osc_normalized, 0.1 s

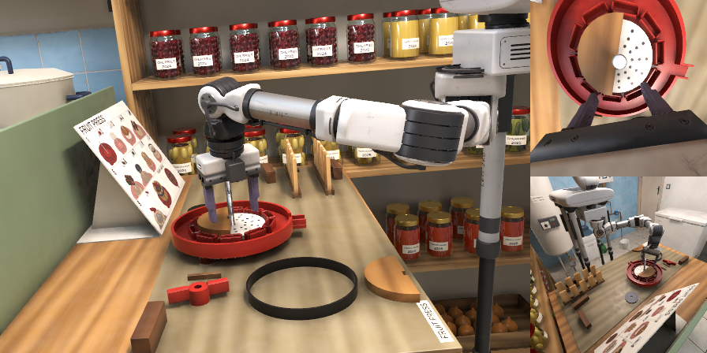R 733 92 98, 0 -14 -99, -92 -39 5, 75. Base. Camera 669 1052 432, 0 -96 -27, -100 2 -8

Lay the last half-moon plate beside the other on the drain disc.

[-0.072, 0.045, -0.005, 0.018, 0.032, 0.211, -0.37, 0.000, 0.000, 0.000]
